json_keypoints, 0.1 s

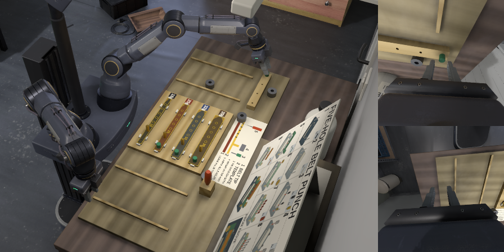R 385 -480 196, 0 0 -100, 0 100 0, 30. L 678 432 83, 41 4 -91, -9 100 0, 31. Base. Camera 1013 -1100 1524, -27 58 -77, 91 42 1
{"right": {"points": [385.6, -479.7, 315.9, 385.1, -504.6, 195.9, 385.2, -454.6, 195.9]}, "left": {"points": [628.5, 427.3, 192.9, 675.4, 457.1, 83.4, 680.0, 406.0, 83.5]}, "base": [0.0, 0.0, 0.000]}

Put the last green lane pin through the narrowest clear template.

{"right": {"points": [385.8, -479.3, 316.0, 385.3, -504.2, 196.0, 385.4, -454.3, 196.0]}, "left": {"points": [628.5, 429.0, 181.1, 675.4, 458.8, 71.7, 680.0, 407.6, 71.8]}, "base": [-0.2, 0.2, 0.000]}
